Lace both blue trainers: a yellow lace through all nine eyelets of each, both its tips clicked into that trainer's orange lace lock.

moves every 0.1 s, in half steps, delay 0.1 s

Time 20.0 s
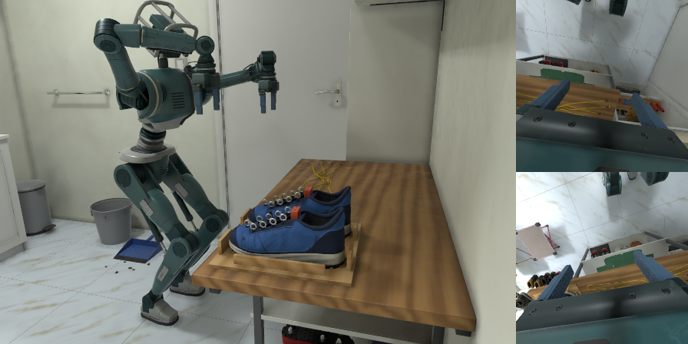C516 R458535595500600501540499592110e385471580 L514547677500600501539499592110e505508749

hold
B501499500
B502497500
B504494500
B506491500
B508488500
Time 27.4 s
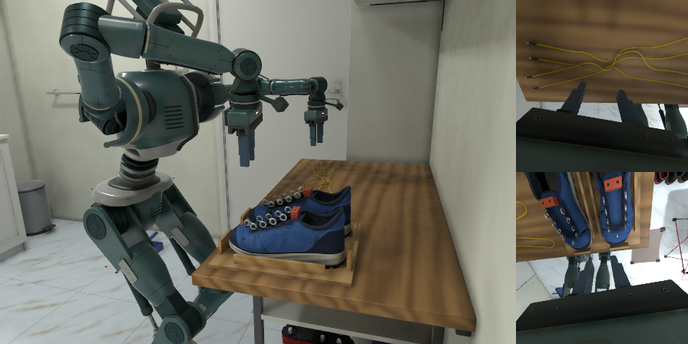C516 R494550469501599515459514410030e423481439 L557574623500600499459499409056e497522669

R515512509504570498500e498492504 L517522565500430500500
R517512509504570498500e498498500 L517520567500430500500
R517512509504570498500e500502500 L517520567502430500500
R515512507504572496500e500504498 L517520565502430500500
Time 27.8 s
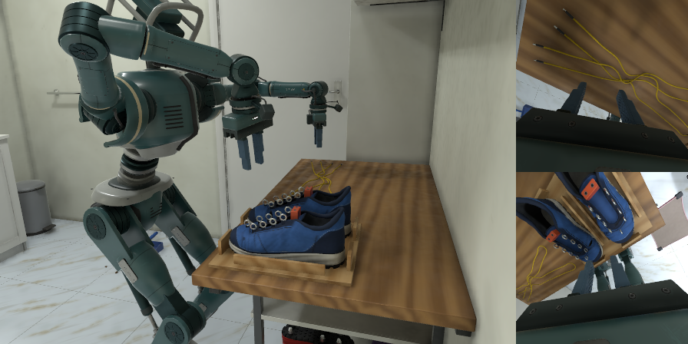C516 R497553471510598515421517442030e423480440 L561578637500600499510499401056e494522672

R515510507502572496500e502498502 L517520565500430500500
R515510507504570496500e508502501 L517520567500430500500
R515512507504570498500e512506499 L517522567500430500500
R515512507504568498500e514508499 L517522565500430500500
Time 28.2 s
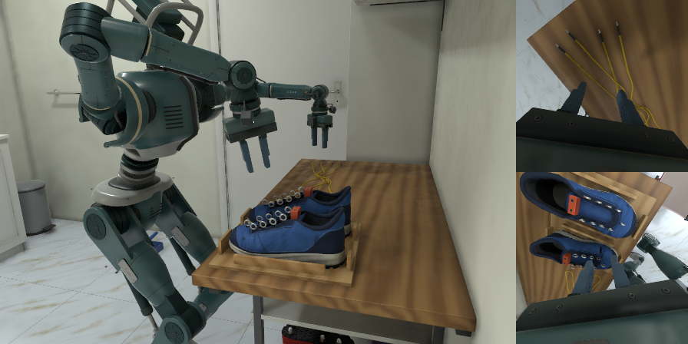C516 R500555472519598509403520489030e424481440 L564582651500600500558500418056e493523672

R512510505502562498500e514508499 L517520565500430500500
R510506503502548498500e512504501 L517520567500430500500
R506504502502532498500 L517520565500430500500
R504502502502516498500 L514520559502436498500
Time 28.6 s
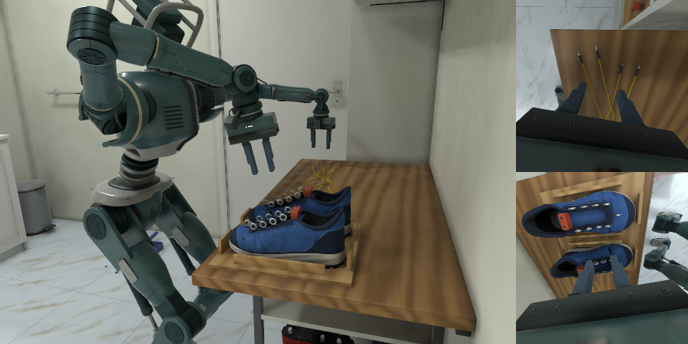C516 R503557473522597502406521528030e426481440 L568587664500600499591500458056e494523671

R502502502500506500500 L512520551502446500500
R500500500 L509528535500462500500
L506542522500476500500
L503544510
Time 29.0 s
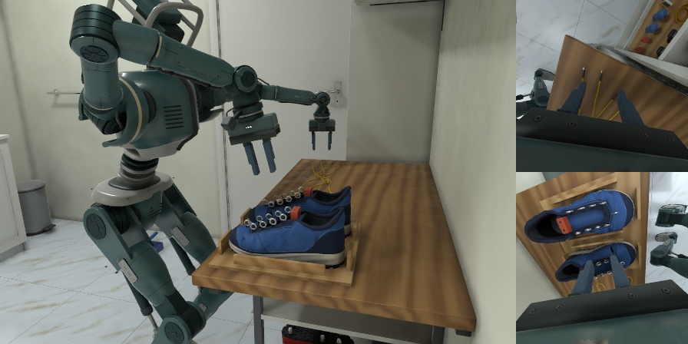C516 R503557474522597501408521532030e427481441 L570591673500600500599500490056e496524670

L502538502
L500522500
L500508500
hold
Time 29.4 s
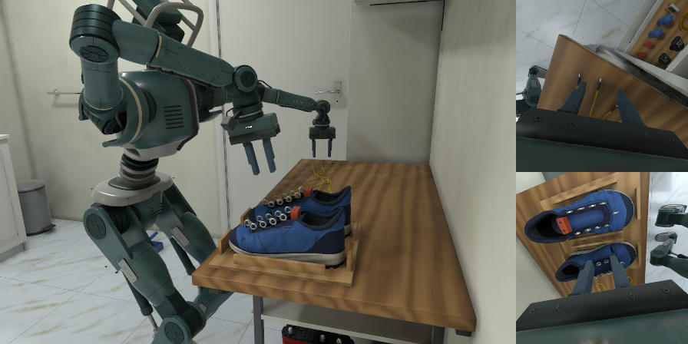C516 R503557474522597501408521532030e427481441 L570599675500600500600500494056e498525669

hold
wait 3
L492508495500498500462
L485514489
L489512491
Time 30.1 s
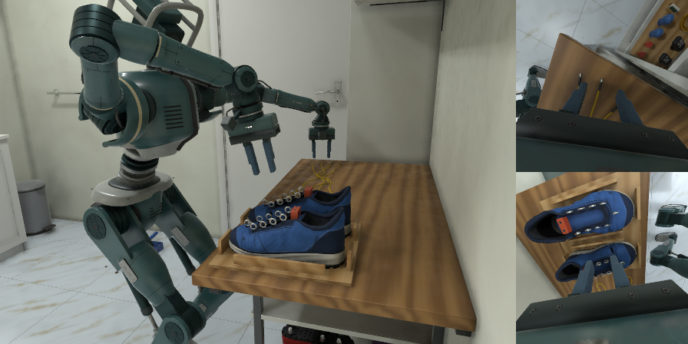C516 R503557473522597501408521532030e427481441 L569600673500600500600500495044e497525670

hold
hold
hold
hold
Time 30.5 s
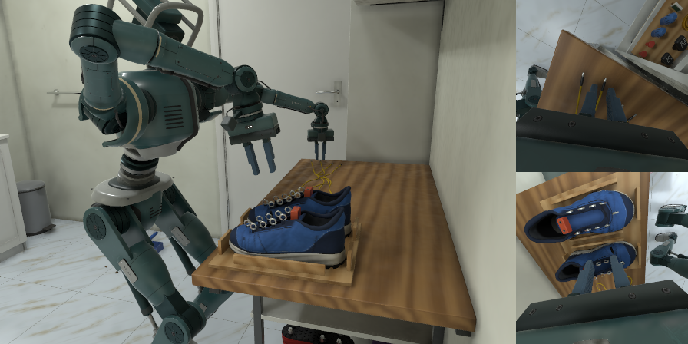C516 R503557473522597501408521532030e427481441 L568601673500600500600500495018e497525670

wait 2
L500504498
L500506496
L500508496
L502508496
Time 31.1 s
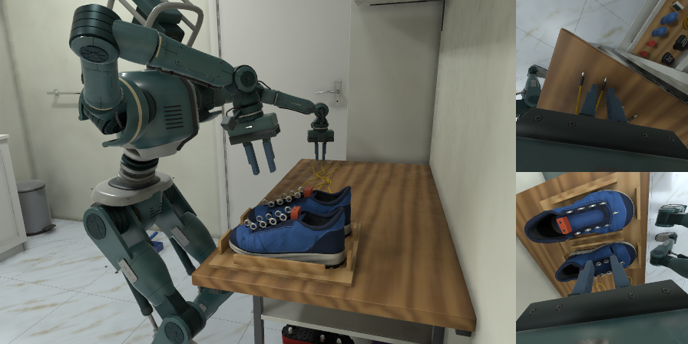C516 R503557473522597501408521532030e427481441 L568602672500600500600500495018e497526670

L502508496
L502506496
L500506496
L500508494
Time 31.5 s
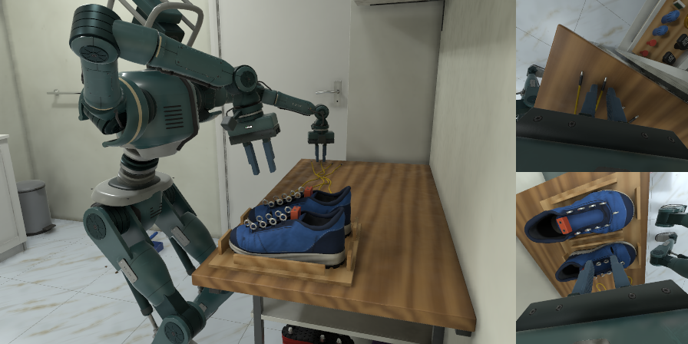C516 R503557473522597501408521532030e427481441 L569603672500600500600500495018e497526669

L502508494
L502506496
L500500500
hold
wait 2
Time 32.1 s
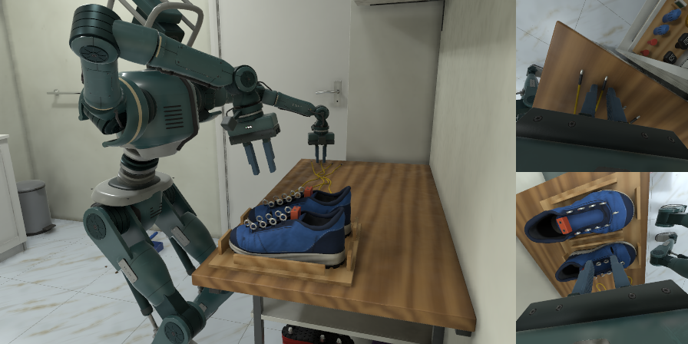C516 R503557473522597501408521532030e427481441 L569604671500600500600500495018e498526669

hold
hold
L500500500500500500482
hold
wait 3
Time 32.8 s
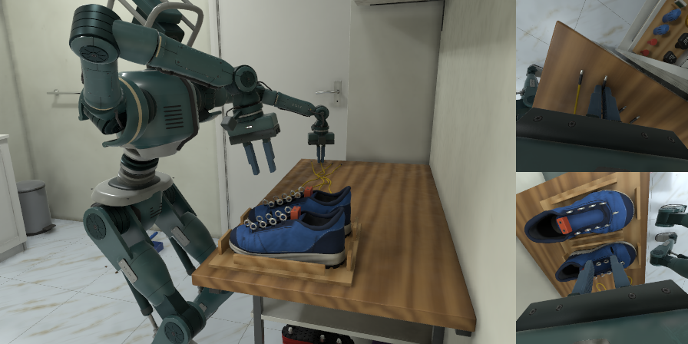C516 R503557473522597501408521532030e427481441 L569604671500600500600500495004e498526669

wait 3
L500472500
L500442500
L498428494500506498500
L493434484500514500500
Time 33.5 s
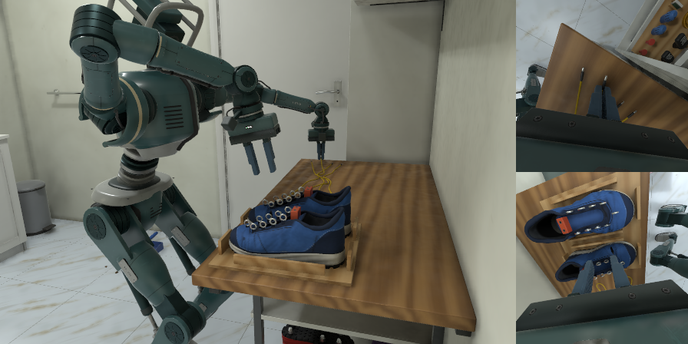C516 R503557473522597501408521532030e427481441 L569596671500600500600500495004e495524671

L486452467500530500500
L480472449500546500500
L473484434500558500500
L469486424500566502500
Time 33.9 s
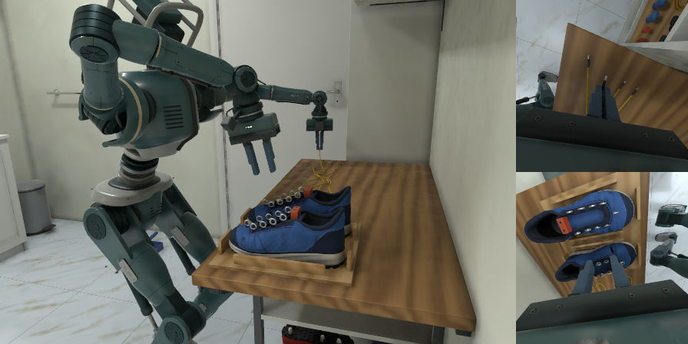C516 R503557473522597501408521532030e427481441 L566588665501600500597499475004e492524673

L466486422500570502500
L468486420500572500500
L468486420500572500500
L468486420500570500500
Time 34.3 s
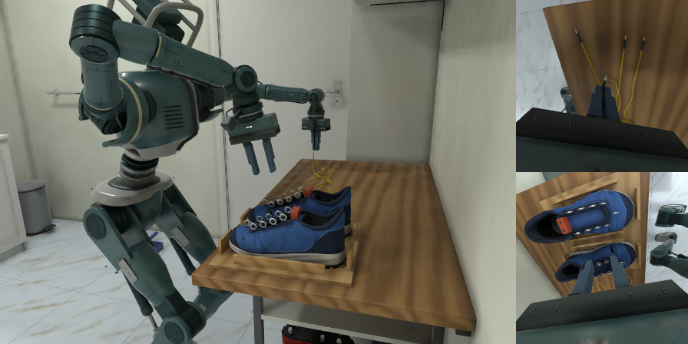C516 R503557473522597501408521532030e427481441 L558584646501600500568500426004e489523674

L468486420500570500500
L468486420500570502500
L468484420500570502500
L468486420500570500500
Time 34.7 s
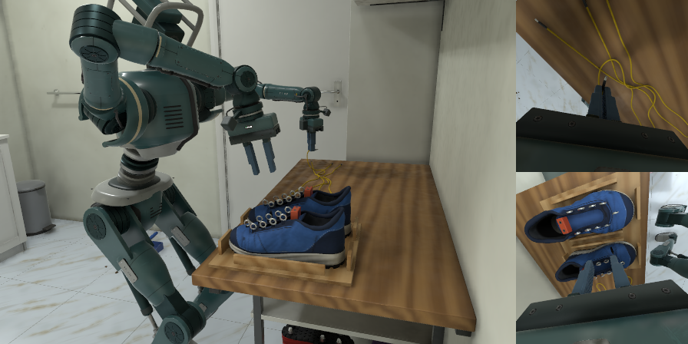C516 R503557474522597501408521532030e427481441 L551581630501600501522500403004e492523673

L468486422500570500500
L468486420500570500500
Re500500500 L468486420500570502500e533492478
L466486420500570502500
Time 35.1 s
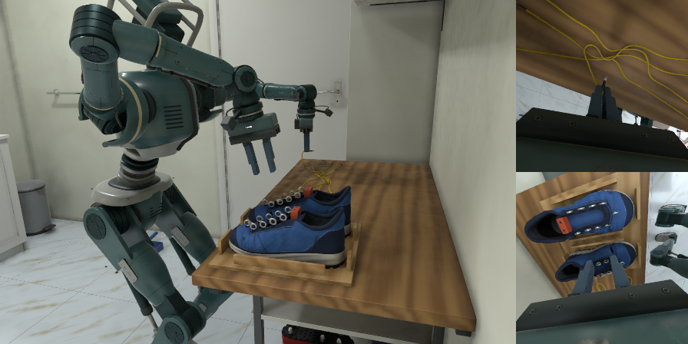C516 R503557474522597501408521532030e427481441 L546578615501600500478501403004e495523671

L468484420500570500500
L466486420498570500500
L468486420498570500500
L468486420500570500500
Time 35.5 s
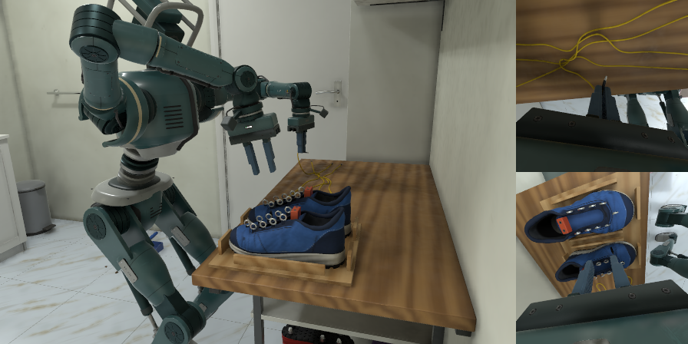C516 R503557473522597501408521532030e427481441 L538575596501600500428500431004e506521662

L468484420500570500500e547490451
L466486420500570500500e546486445
L466486420500570500500e546484439
L466486420500570500500
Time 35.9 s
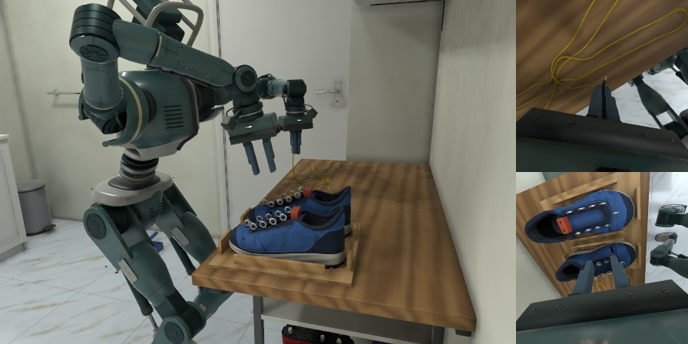C516 R503557473522597501408521532030e427481441 L532572582501600500405501470004e513520654

L469486424500568500500
L471488430500562500500
L478490447500548500500
L485492465500532500500
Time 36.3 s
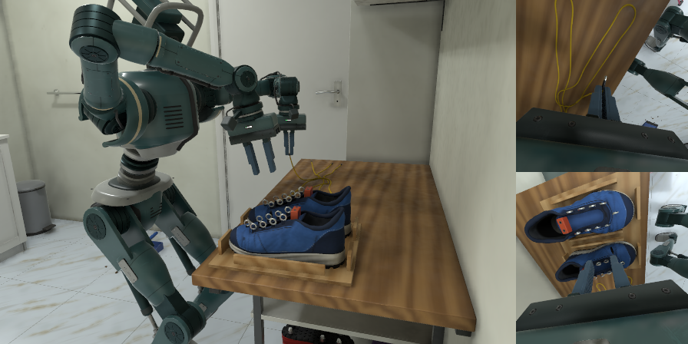C516 R503557473522597501408521532030e427481441 L525569566501600500402501519004e522518640

L493496482498516500500
hold
hold
hold
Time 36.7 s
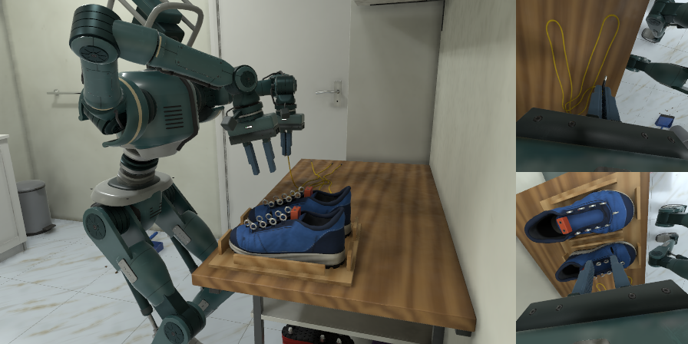C516 R503557473522597501408521532030e427481441 L523568561501600500406501534004e524517636

hold
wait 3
B501495500
B502487500
B504479500
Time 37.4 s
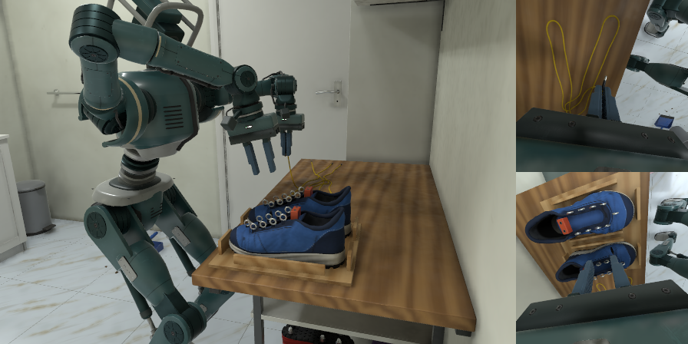C516 R503557472522597501408521532030e426481438 L523569559501600499406501533004e523517634

B505473500
B506470500
B506471500
B505476500
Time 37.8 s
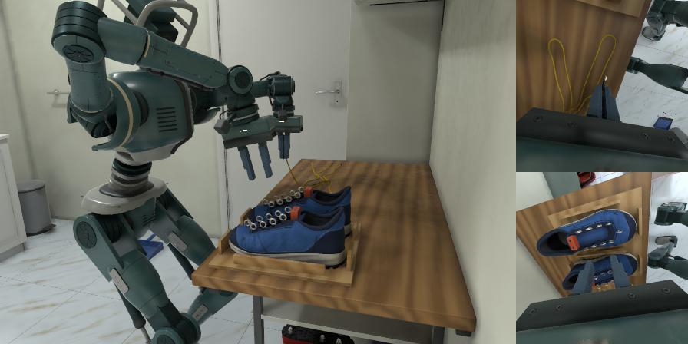C516 R500557461522597501408521532030e424481430 L520568549501600500406501533004e521517625

B503483500
hold
hold
hold
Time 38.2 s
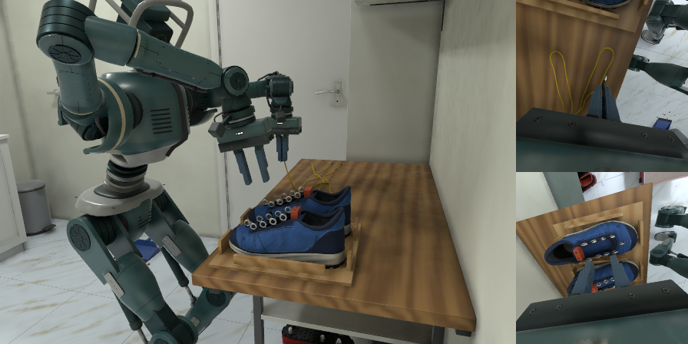C516 R499557455522597501408521532030e422481422 L518568542501600500406501533004e519517617

hold
hold
hold
hold
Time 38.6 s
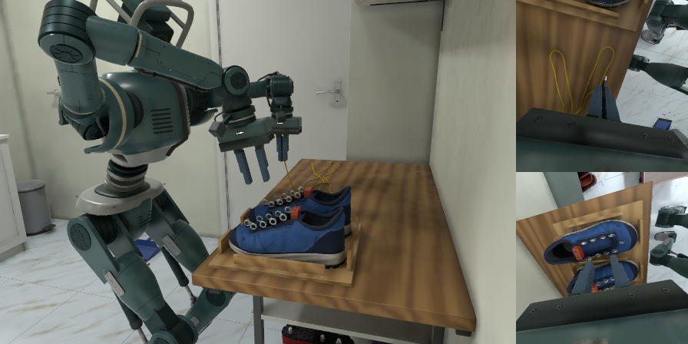C516 R499557455522597501408521532030e422481423 L519568543501600500406501533004e519517618

hold
hold
hold
hold
hold
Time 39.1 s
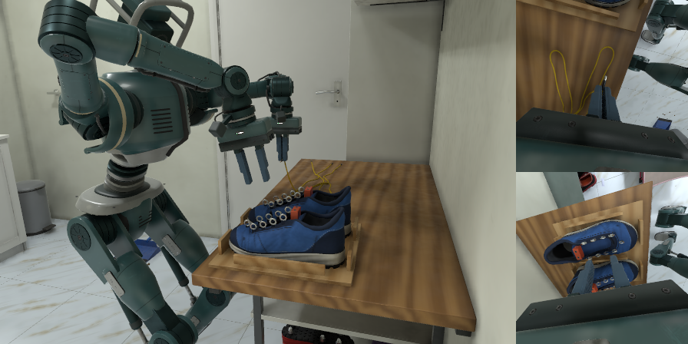C516 R499557455522597501408521532030e422481423 L519568543501600500406501533004e519517618

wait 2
L484496479494500500500
L467494456488500499500
L449492437484502499500
L440490424480502499500
